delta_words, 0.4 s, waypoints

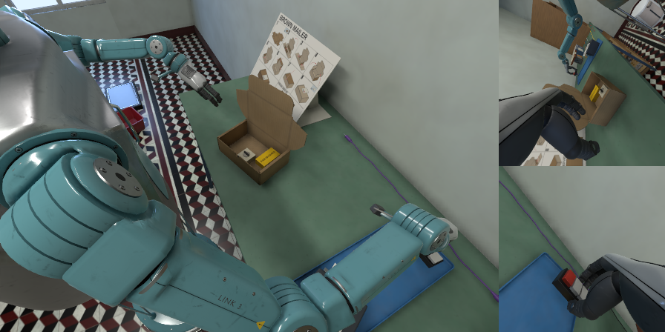R 414 585 191, 18 97 -14, 92 -11 38, 30, tips 15 24 124, 21 68 125, 4 68 125. L -149 520 698, 42 90 14, -67 20 72, 55, tips 15 -12 124, 21 -82 125, 4 -82 125. Base. Camera 1467, -2 79 61, 100 2 0

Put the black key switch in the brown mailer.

R left 58 up 25 away 51 tipaway 1 ccw 16 tipright 2 close 15t500510498i500494499m500496499 L right 0 open 1t500500500i500500500m500499500 B500500500
